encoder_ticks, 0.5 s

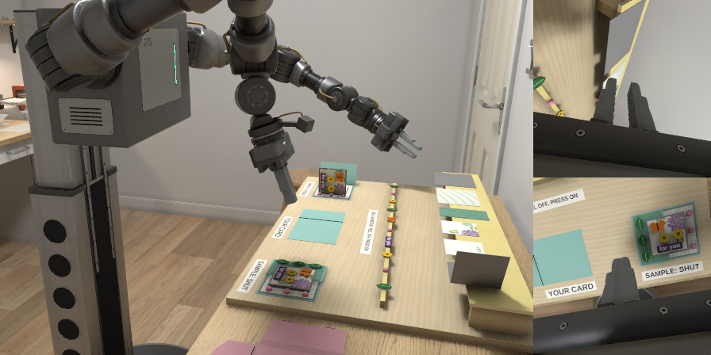R joints 117 12 -128 132 -58 -18 26, 457 -153 147, 34 -2 -94, -6 -100 0, 0. L joints 76 54 -101 78 -2 10 6, 728 342 132, 73 -54 -41, 47 -4 88, 16. Torso joints 730. Base. Camera 603 -1050 474, -20 93 -30, 98 21 0
3379,2186,595,3551,1385,1849,2343,0,2908,2662,898,2932,2031,2163,2114,16,730,0,0,2048

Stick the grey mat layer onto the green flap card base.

3379,2186,594,3548,1385,1851,2339,0,2883,2626,904,2882,2049,2177,2114,16,730,0,0,2048
